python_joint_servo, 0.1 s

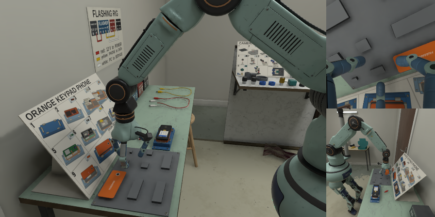R joints -9 40 92 -2 40 -38, 519 85 45, 0 -1 -100, 66 75 -1, 62, tips 0 -39 141, 34 19 141, -34 19 141. Torso joints 273. Base. Camera 171 577 496, 37 -83 -41, -91 -40 -1
arm.servo_j([-0.158, 0.695, 1.613, -0.042, 0.701, -0.659])
arm.gripper.move(0.062)
arm.move_thumb(0.000, -0.039, 0.141)
arm.move_index(0.034, 0.019, 0.141)
arm.move_middle(-0.034, 0.019, 0.141)
torso.move(0.273)
base.move(0.000, 0.000, 0.000)

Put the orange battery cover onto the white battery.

arm.servo_j([-0.204, 0.720, 1.572, -0.036, 0.711, -0.977])
arm.move_index(0.034, 0.020, 0.141)
arm.move_middle(-0.034, 0.020, 0.141)
